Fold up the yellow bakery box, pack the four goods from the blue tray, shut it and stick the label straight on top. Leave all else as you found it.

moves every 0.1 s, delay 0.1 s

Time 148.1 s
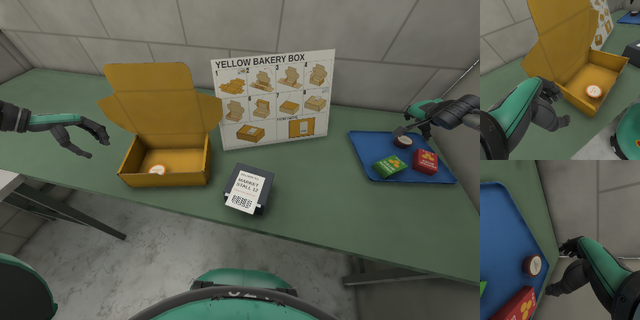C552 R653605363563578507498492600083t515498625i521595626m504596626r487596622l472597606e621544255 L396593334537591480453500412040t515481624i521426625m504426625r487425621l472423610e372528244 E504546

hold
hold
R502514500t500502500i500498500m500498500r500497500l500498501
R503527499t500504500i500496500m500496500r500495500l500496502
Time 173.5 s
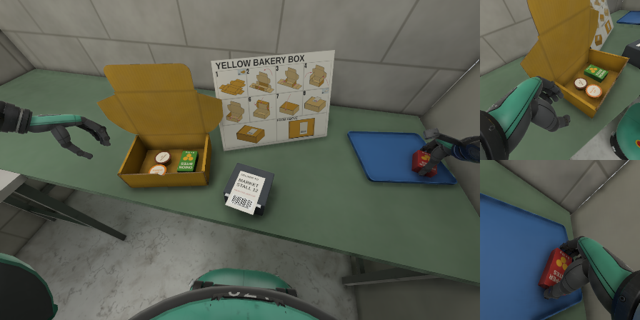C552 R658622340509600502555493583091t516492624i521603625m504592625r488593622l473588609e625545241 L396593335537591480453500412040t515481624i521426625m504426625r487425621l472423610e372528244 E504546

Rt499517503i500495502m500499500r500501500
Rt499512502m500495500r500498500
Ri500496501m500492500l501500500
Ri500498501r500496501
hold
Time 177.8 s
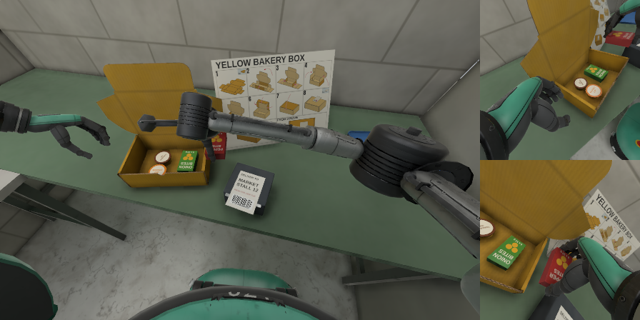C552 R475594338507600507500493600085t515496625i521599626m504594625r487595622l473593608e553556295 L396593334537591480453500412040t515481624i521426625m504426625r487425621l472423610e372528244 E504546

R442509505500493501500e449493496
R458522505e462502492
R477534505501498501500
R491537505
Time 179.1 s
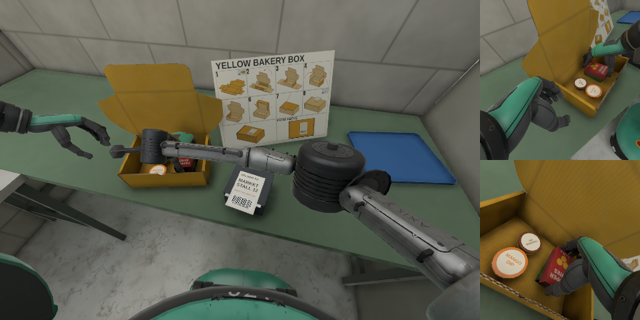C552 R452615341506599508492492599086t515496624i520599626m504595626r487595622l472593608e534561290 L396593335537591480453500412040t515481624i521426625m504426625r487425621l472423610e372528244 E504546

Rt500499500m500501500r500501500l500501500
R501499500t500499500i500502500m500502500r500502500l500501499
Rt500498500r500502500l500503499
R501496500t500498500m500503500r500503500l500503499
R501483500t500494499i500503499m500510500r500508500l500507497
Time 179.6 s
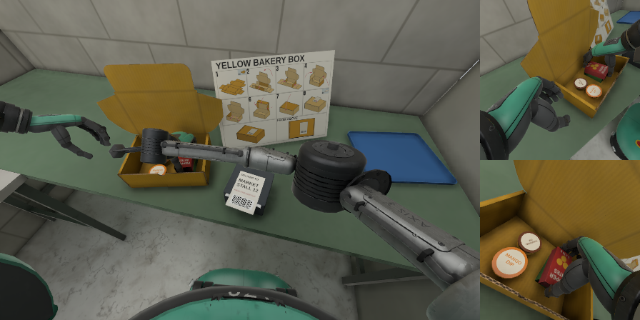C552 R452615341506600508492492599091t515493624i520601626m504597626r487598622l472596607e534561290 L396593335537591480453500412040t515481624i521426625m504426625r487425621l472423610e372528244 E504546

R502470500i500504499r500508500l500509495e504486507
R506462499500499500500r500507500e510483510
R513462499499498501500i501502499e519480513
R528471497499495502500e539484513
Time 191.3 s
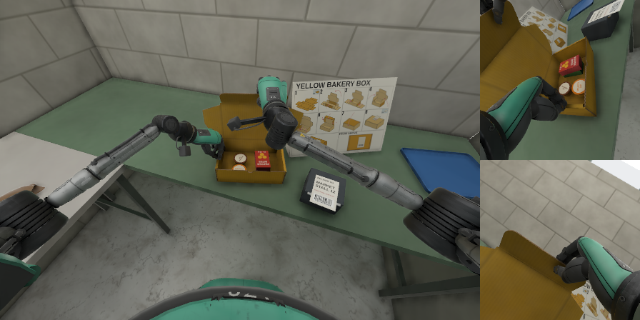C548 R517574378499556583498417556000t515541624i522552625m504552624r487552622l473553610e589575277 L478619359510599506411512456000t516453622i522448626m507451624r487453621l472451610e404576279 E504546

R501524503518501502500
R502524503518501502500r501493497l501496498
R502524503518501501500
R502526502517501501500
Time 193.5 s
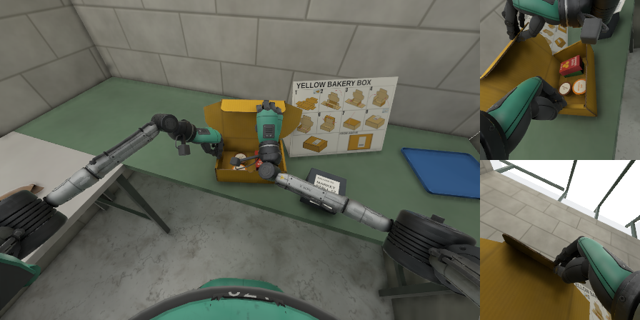C549 R517585377499516599499401516000t515540624i522551625m504552624r488551621l473550609e582584273 L478618359510599506411512456000t513448620i521448626m502451624r487449621l473448610e404576278 E504546

R501494494492500501500t500499500i501500500m500501500r500501500l500501500 Lt501512500i502491502m500489502r500489501l498489500
R501490492490500500500t500499500i501501500r500501500l500502500 Lt500528502i503482503m500478504r499482501l499484500
R500489492489500500500t500499500i500502500m500502500r500502500l500503500 L501501500t499529503i502481503m500479504r499487500l501486500
R500486492487500500500t500499500i500502500m500503500r500503500l500503500 Lt499520502i500485501m501487501r501492499
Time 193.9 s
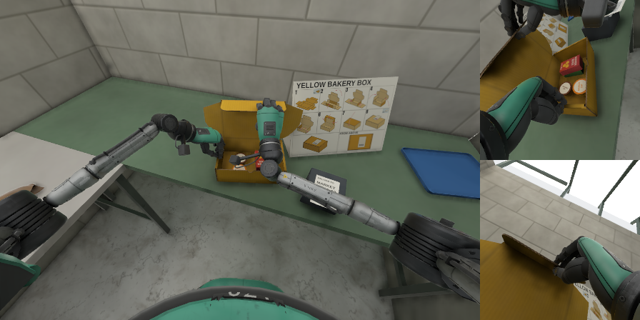C549 R517582375499527596500404527001t515537624i522553625m504553624r488553621l473551609e586584270 L478618359510599506411512456012t513465621i523436628m502440625r487435622l471434610e403576278 E504546

R499483492485500500500t500495500i500507500m500506500r500506500l499506500 Lt500507501i499493499m501490500r501497499
R499480491484499500500t500490500i500514500m500513501r500513500l499513500 Lt501501501i498497499m501497499
R498477488484499500500t500489500i499516499m500513501r500513501l499516501 Li499503498m500499500l500499500
R498474483485500500500i499510500r500510501 Lt501499501m500502500
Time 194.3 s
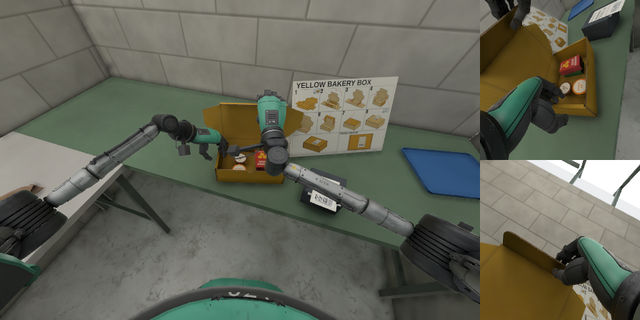C549 R516576371499547588500412547017t515531624i522564625m504563625r488562621l472561609e589581270 L478618358510599506411512456035t513478623i522426628m503428625r487430621l473429610e403576278 E504546

R500474477485500500500i500503500l500508500 Li499503498
R514482475485498503500t500498500
R529494476484497507500i500499500e534485485
R542505478484496510500e544481472 Lt501499501i500501500m501500500
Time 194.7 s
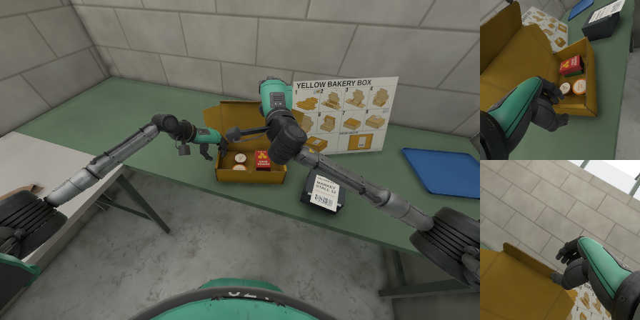C549 R520568361496565576501424565029t515525624i521570625m504569625r488569622l472572609e597577268 L478618358510599506411512456032t514477624i521430626m503430625r487430621l473428610e404576278 E504546

R549512479485496512500e549477461 L501498499
R552515480485496514500e549470454 L498493499499500501500
R551516482485496514500e545463453 L495488498498499500500
R548515488486496514500e536460458 L489481499496494498500
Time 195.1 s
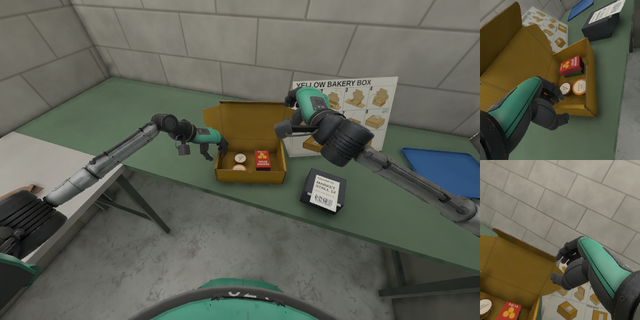C549 R539574352479577560509441580030t515524624i521569625m504569625r488569622l472572609e617565251 L477617358509599505411511456030t515476624i521431626m504430626r487430621l473428610e402575278 E504546

R544515496486497514500e525462468 L483478499493489496500
R537515508486499514500 L479477500492486494500
R531514520486500514500 L478480500491485493500
R524514532486502515500 L478482501490484493500
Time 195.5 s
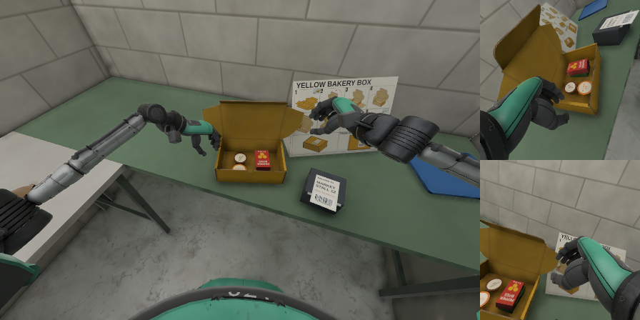C549 R556580352461582543516461590030t515524624i521569625m504569625r488569622l472572609e624554243 L471608358516599498420512442030t515476624i521431626m504430626r487430621l473428610e397571275 E504546

R520513540487503515500 L479482503490483493500
R516514545487503515500 L481483505491483493500
R515514547487503515500 L482485508492484492500
R513514545488503514500 L485486511493484492500
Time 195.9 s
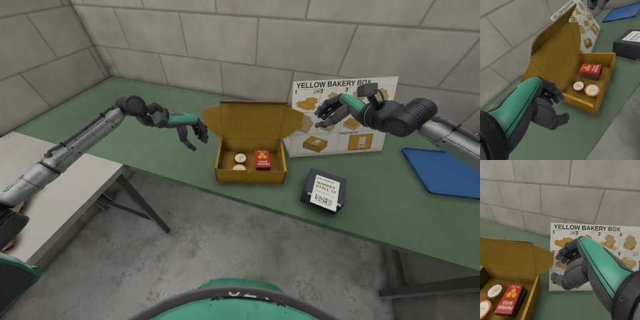C549 R563586368445578528526484595030t515524624i521569625m504569625r488569622l472572609e618559255 L463600358528596490437510423030t515476624i521431626m504430626r487430621l473428610e393569272 E504546

R512513539489503512500 L487488514493483492500
R506509524493502507500 L490489517494483491500
L492491519495483491500
L494492522496483491500
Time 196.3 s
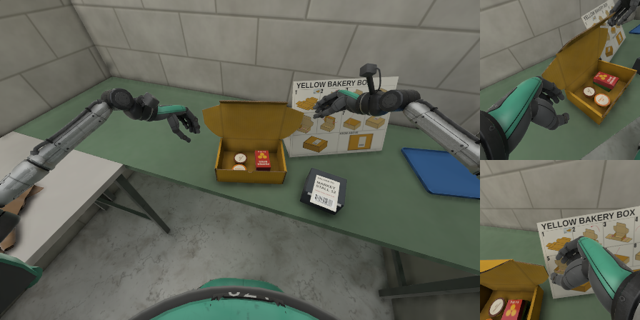C549 R567591380434573520530500596030t515524624i521569625m504569625r488569622l472572609e611561265 L459595365542590489459508409030t515476624i521431626m504430626r487430621l473428610e393568272 E504546

L495492524496483491500
R500500499 L496493525496483491500
L497494526497482491500
L497494526497482491500
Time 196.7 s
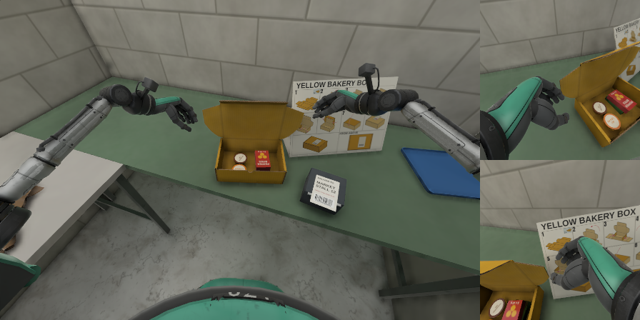C549 R567591380435573521530500595030t515524624i521569625m504569625r488569622l472572609e611561265 L457592375556583496484506402030t515476624i521431626m504430626r487430621l473428610e396569276 E504546

L497493525497483491500
L496493525497483491500
L497495523497484492500
L498497514498489495500
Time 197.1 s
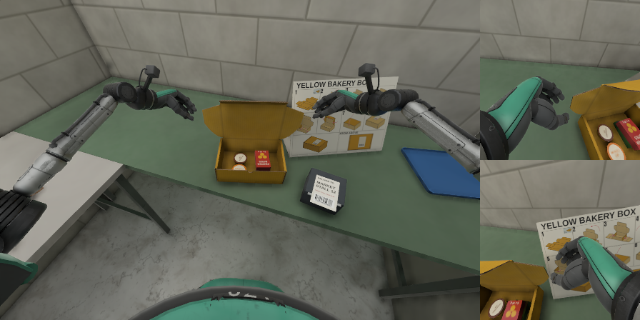C549 R567591380435573521530500595030t515524624i521569625m504569625r488569622l472572609e611561265 L456589386566575507509501400030t515476624i521431626m504430626r487430621l473428610e400570279 E504546

L500498505
L500499500
hold
hold
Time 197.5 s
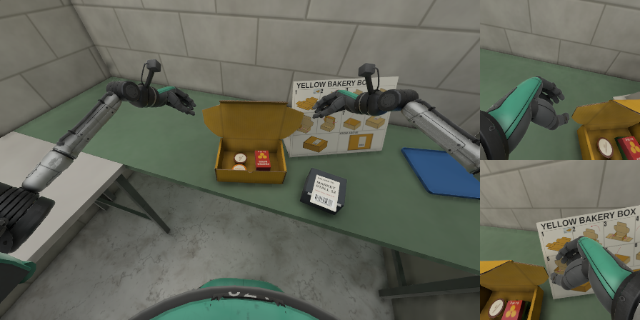C549 R567591380435573521530500595030t515524624i521569625m504569625r488569622l472572609e611561265 L456588389567573511516500401030t515476624i521431626m504430626r487430621l473428610e401571280 E504546

L500500500
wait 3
Re495510500
Re490519500
Re487522500
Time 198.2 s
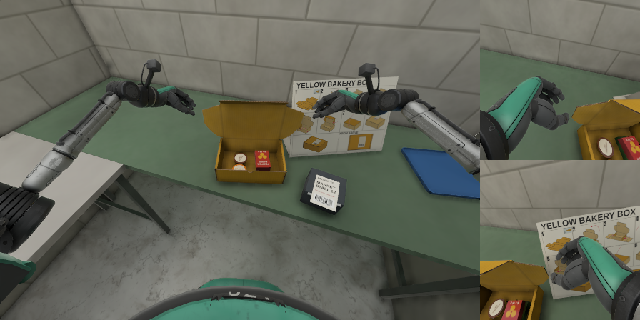C549 R567590380435573521530500595030t515524624i521569625m504569625r488569622l472572609e609565265 L456588389567573511516500401030t515476624i521431626m504430626r487430621l473428610e401571280 E504546

Re485521500
Re484521501
R500500500e483520502
Re488513501
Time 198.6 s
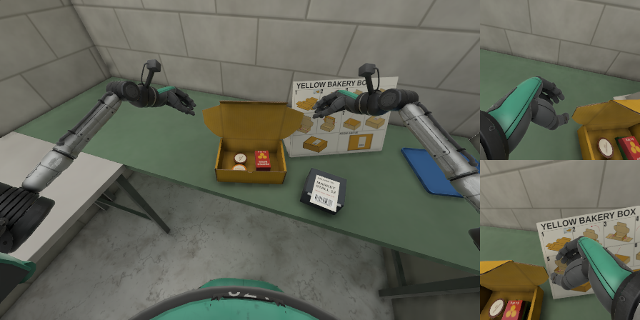C549 R567591380435573521530500595030t515524624i521569625m504569625r488569622l472572609e603574265 L456588389567573511516500401030t515476624i521431626m504430626r487430621l473428610e401571280 E504546

hold
hold
hold
hold
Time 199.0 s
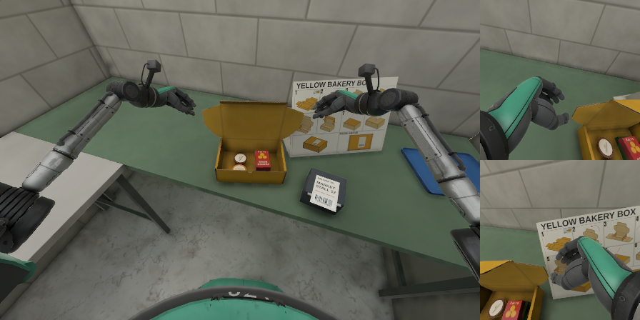C549 R567591380435573521530500595030t515524624i521569625m504569625r488569622l472572609e602575265 L456588389567573511516500401030t515476624i521431626m504430626r487430621l473428610e401571280 E504546

R491502500501500501500t500503500i500498500m500497500r500497500l500497500 L510502498500499499500t500497500i500505500m500503500r500502500l500502500
R481505500501501502500t500505500i500495500m500495500r500494500l500494500 L520505496500498498500t500495500i500507500m500505500r500505500l500505500e502504499
R475507501t500505500m500495500 L526507495t500495500i500507500m500505500
R475507502t500505500i500495500m500495500r500494500l500495500 L525506497t500495500i500507500m500505500r500505500l500505500
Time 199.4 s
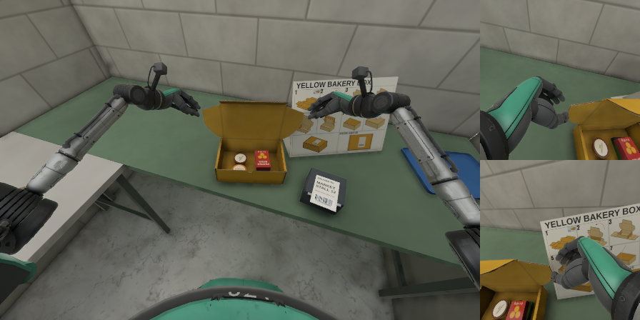C549 R560593381434572522531500595021t515529624i521565625m504565625r488564622l472567609e600577265 L462590388568572512518500402021t515472624i521437626m504435626r487434621l473432610e402572280 E504546

R476506502t500504500i500495500m500495500r500494500l500495500 L525506498t500496500i500507500m500505500r500505500l500506500
R478506501t500504500i500495500m500495500r500494500l500495500 L523506498t500496500i500507500m500505500r500505500l500506500
R486503501t500504500i500495500m500495500r500494500l500495500 L514504499t500495500i500508499m500506500r500505500l500506500
R495501500t500505500i500495500m500495500r500499500l500495500 Lt500495500i500507499m500506500r500505500l500506500
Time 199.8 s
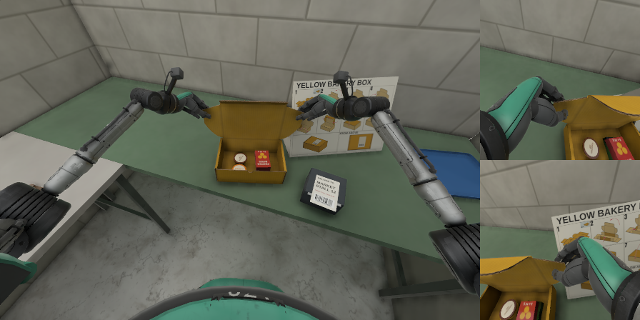C549 R552595381434572522531499595011t515533624i521560625m504559625r488558622l472561609e596579267 L471592387568572512517500402009t515467625i522445626m504441626r487440621l473439610e405574281 E504546

Rt500505500i500495500m500495500l500495500 Lt500495500m500506500r500505500l500506500
Rt500505500i500495500m500494500l500495500 Lt500499500m500506500r500505500l500506499
Rt500505500i500495500m500499500l500495500 Lt501492498i499504499m500502499r500502500l500506499
Rt500501500i500497500m501498499r500499500l500495500 Lt503475489i498512494m500505496r501504499l500506500
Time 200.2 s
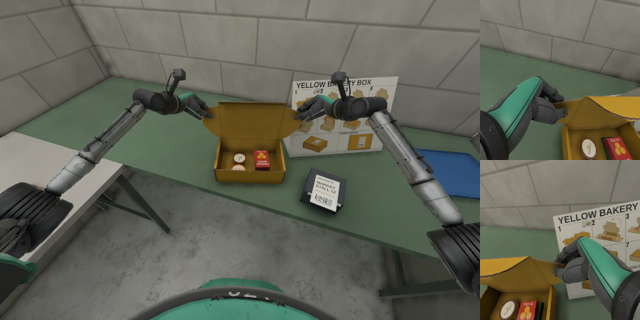C549 R552595381434572522531499595001t515538625i521554626m503555626r488558622l472555609e596579267 L471593387568572512518500402001t515465625i521450625m504447626r487445622l473447609e405574281 E504546

Rt502517493i499492496m501494497r500497499l501496500 Lt505460478i498520489m500508494r501506498
R500500500500502500500t504532483i498484491m501489494r500495498 L500499499500498500500t506458475i498523487m500510494r501507497
R500500498499508500500t506541474i498478488m501486493r500494497 L500499498500492500500i498525487m501511494
R500500495499515500500t506539475i500478488m501486492 L500499496500485500500i498525486
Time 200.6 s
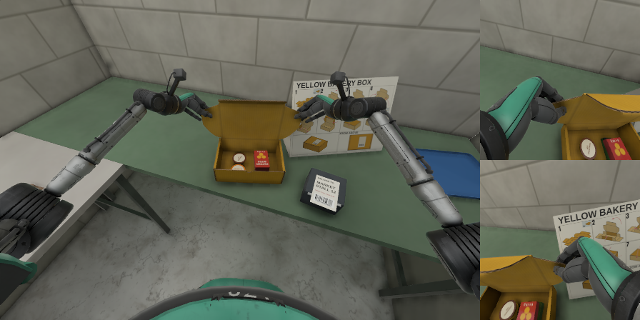C549 R552595381435572525535500594000t515542623i517553624m504554625r487556621l473551609e596580266 L472593387568572515522500402000t515460623i521450625m503447624r487446621l473451610e406575281 E504546

R500500494500519500500t506538476i502477488r501495498l500499500 L500500494500481500500
R499500495500520501500m500485492 L501499494500480500500
R498500495499520501500r501496499 L501499494500480500500
R498500494499520501500 L502499494500479500500
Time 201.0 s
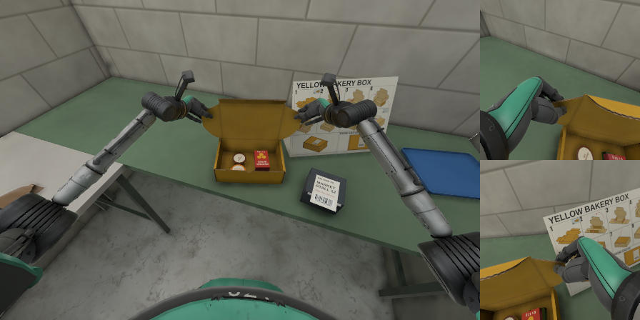C549 R551595380444572542559500580000t516542623i522553625m507555626r487556621l473550609e592585263 L471593386561572533548500412000t515461624i521450625m505447624r487445622l473451610e408580278 E504546

R497501493500520500500 L502499493500479500500e514511499
R496501492500520500500i497478489m497483491r501494498 L502499492500479500500e515510501
R496501491499521501500 L503499491500480500500e518509502
R495501492499521501500 L504499491500480499500e521510503
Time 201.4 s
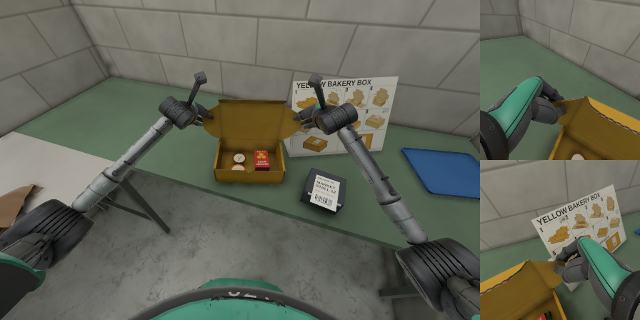C549 R550594377459572556580499560000t516542623i522552625m507556627r487557622l473550609e584590263 L472592383549572550571500430000t515461624i521451625m505447624r487444622l473451610e414584278 E504546

R493502491499520501500 L506499490500479499500e523508504
R489502490499519501500i497480489m499482490r501491496 L508500488500480500500
R484503488499517501500 L515499486500483500500i497523487m499510495r501509496
R477504488500513501500 L521501485500487499500
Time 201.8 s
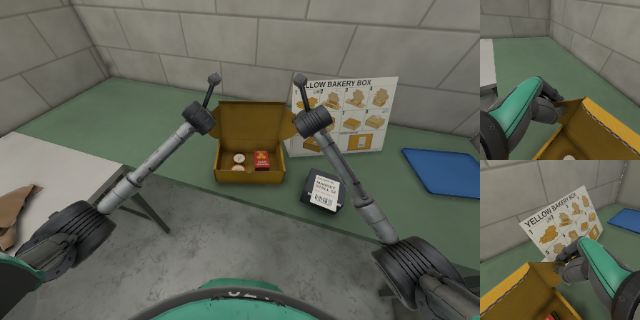C549 R547594373475572565593499536000t515542623i522552625m503556626r487557621l473550609e575593264 L475592378533572561588501452000t515461623i521450625m505447624r487445621l473451610e424588279 E504546

R472506488502510502500t507538477m502483491r501493497e480505503 L526502484502489498500t506461477i497525486r501507497
R472508489504508503500i497479488m502485491r501497499e488503501 L526505484504492498500i497527485r501503499
R481513486507505503500t505538476i497477487m503488493r500501501e498507490 L520510483507496497500i497529483m502508496
R490516483510501504500m503491495r500500501e506511477 L512513481510500495500
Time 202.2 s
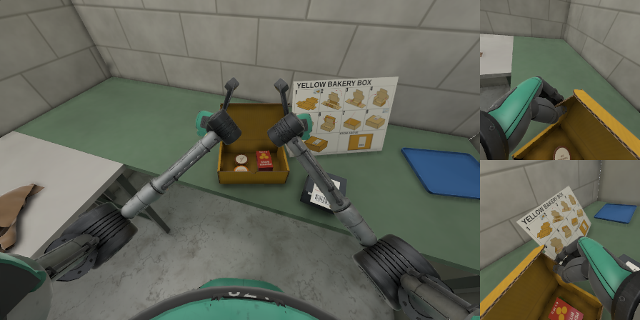C549 R539595368483566573597499523000t520542623i522555625m504552624r488551619l473550609e570595263 L482593372526566570594501465000t517460623i521447626m503449624r488450619l473451610e432591278 E504546

R494519480511499504500e511512470 L507516479511502495500t504463478m501507497r500501500
R494520481511498504500t501538477m499488494e512510470 L505518479511502495500
R494522483511497504500r500498499e512509471 L504520481511503495500i497529484
R495523485511497504500e511507473 L504522483510503495500i497530483r500502499
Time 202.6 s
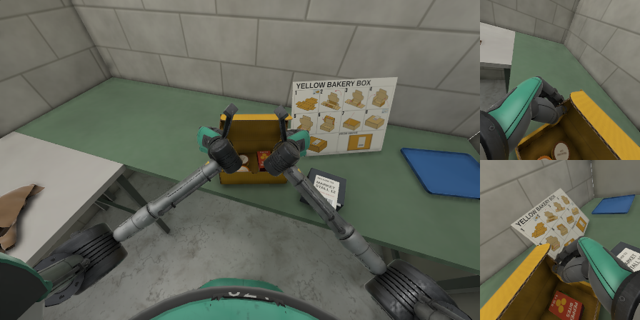C549 R539601360481551584598499522000t518542623i521555625m502551624r488550619l473550609e574600252 L482598365529551581594501466000t517460623i521448626m504448624r488450620l473451610e426596269 E504546

R495523488509497503500t501538477i498474487m503492496e509505477 L504522486508503496500
R496522491507497503500e508503482 L503522489507503496500
R496521492506497503500e507502484 L502523490506503496500t503462478i497528485
R497520493506497503500t501537477m502490494e506501486 L501522491505503497500i497529484
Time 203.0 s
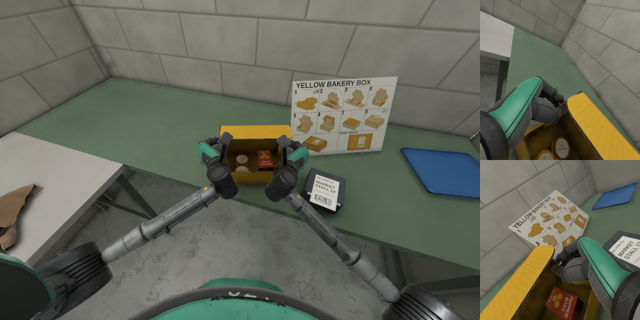C549 R538607355479537590597499522000t518542623i521555625m504552625r488549619l473550609e577601244 L482604359532536588594500465000t517461624i522448626m504448625r488450620l473451610e421598262 E504546

R496514497 L501517495502503498500
R496509500500498501500
R496505502499498500500t500537477m500488493
hold
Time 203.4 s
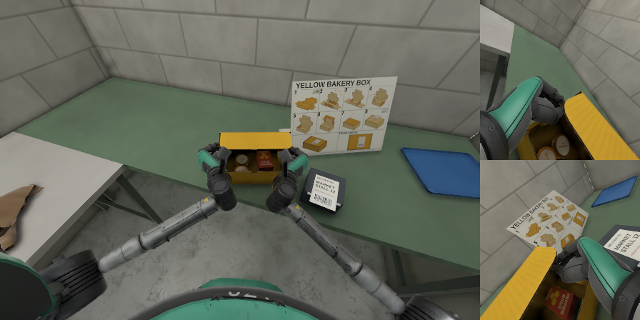C549 R538609353479532592597500522000t518542623i521555625m505553625r488549619l473550609e578602241 L482606358533531589594500466000t516461624i521448626m503448625r488450620l473451610e421598259 E504546

hold
hold
L502507501
L504507500t502462478i497530483r500503499
L506507499
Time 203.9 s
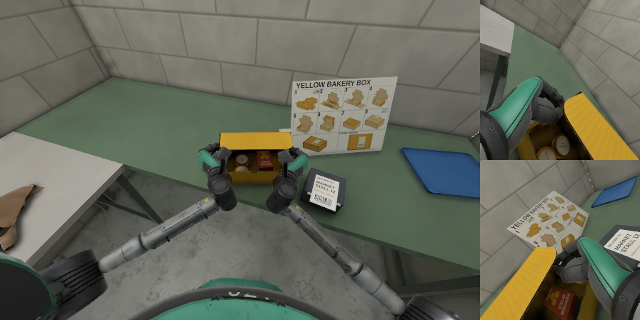C549 R538609353479532592597499523000t517542623i521555625m503552625r488549619l473550609e578602241 L482606358532531589594501466000t516461624i521448626m503448625r488450620l473451610e421599259 E504546

L508507499
R496504503 L508507499i497529484r501504498
hold
hold
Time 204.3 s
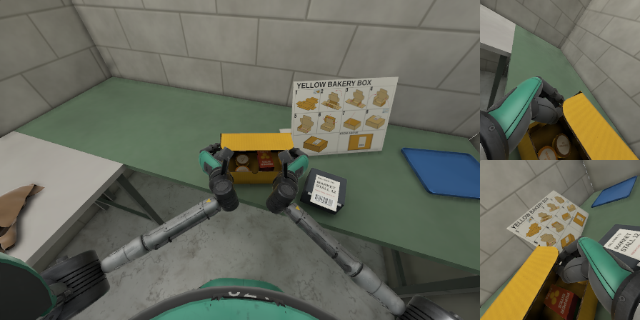C549 R539609353479533592597499522000t517542623i520555625m503552625r488549619l473550609e578602241 L483606357532531589594501466000t516460624i521447626m503448625r488450620l473451610e422599259 E504546

Rt499537478
hold
Lt502463479
Lt501466481i497528485m501507496
Lt499473487i497524488m501505497r501503498
Lt498479491i498521491m501503499r500503499
Lt497482493i498519492m501502499r500502499
Lt496485494i498518492m500502499
Lt497487495i499517493m500502499
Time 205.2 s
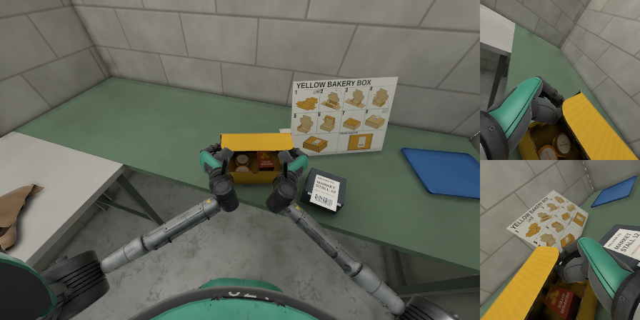C549 R539609353479533592597499522000t517542623i520555625m503552625r488549619l473550609e578602241 L483606357532532589594500466000t514461624i520446626m504447625r488450620l473451610e422599259 E504546

Lt498488496m500501500
Lt499488496i502516494r500501500
Lt500489496
Rt499529485i499480491m501492496 Li501515494
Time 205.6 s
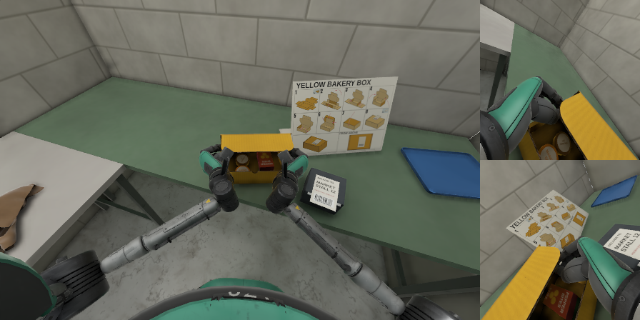C549 R539610353479533592597499522000t517542623i520555625m503552625r488549619l473550609e578602241 L483606357533532589594500465001t514462624i521446627m504446626r488451620l473451610e422599259 E504546

Rt499510496i500493498m501497499 Lt498489496m500500499
Rt500499500i499500500m500501500r500501500l500501500 Li497514494
R496501501i499501500m500502500r500502500l500502500
Rt499499500i499501500m499503500r500503500l500503500 Lm500503498
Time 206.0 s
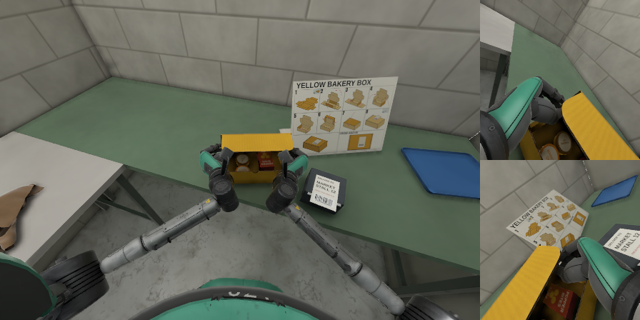C549 R538610353479533592597500523001t518539624i520557626m504553625r488550619l473551609e578602241 L484607357533533588594499465001t515462624i521447626m504446625r488451620l473451610e422599259 E504546

R498501501t499499500i500501499m500503500r500503500l500503500 Lt499490497
Rt499494500i500504499m500507500r500507501l500506500
Rt499488500i501510499m500512500r499513502l498514500
Rt499484500i501517498m500515500r500513502l499519500
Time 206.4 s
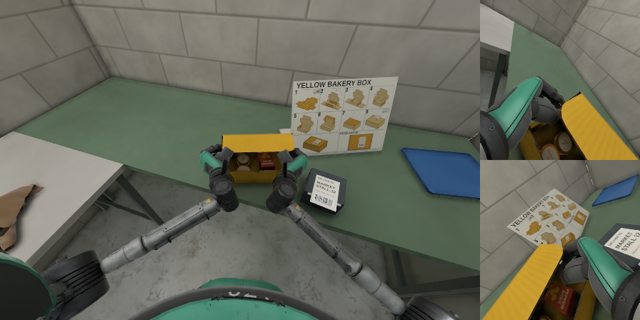C549 R538610353478534591597500524009t517536624i520562625m503558625r488555619l473556609e579601241 L484607357534533588594500465000t514462624i520447626m504447624r488451620l473451610e422599259 E504546

Rt499481500i501522498m501516500r500515502l500520500 Lt500489496m500501500r501502499
Rt499481500i501525497m501517500r500516501l498520500
Rt499484500i500513500m501518500r500520500l500516500
Ri500502502m500512500r500517500
